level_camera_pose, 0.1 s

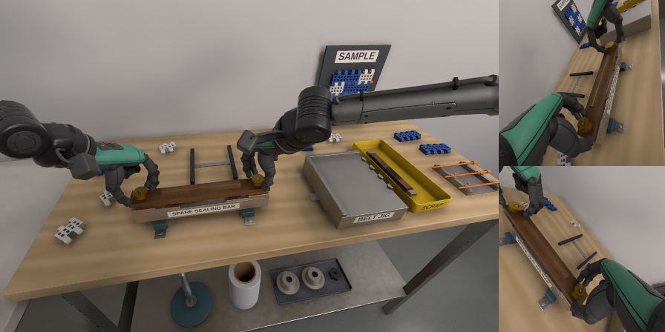R 29 345 378, 0 100 -2, -52 1 85, 39, tips 15 20 124, 23 74 126, 6 73 125, -10 41 65, -21 40 59. L -219 347 330, -1 100 1, -54 0 -84, 38, tips 15 -20 124, 23 -73 126, 7 -73 125, -10 -40 66, -21 -40 59. Base. Head -12 31. Camera 1292, 2 63 77, 100 -3 0
R507586344500600498448501585039t500500500i500500500m500500500r500500500l500500500 L445587333499600501446500416038t500500500i500500500m500500500r500500500l500500500 B500500500 E500500

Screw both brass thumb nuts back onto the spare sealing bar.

R507586345500600498424501566038r500499501l500499500 L445587333500600501478501403038
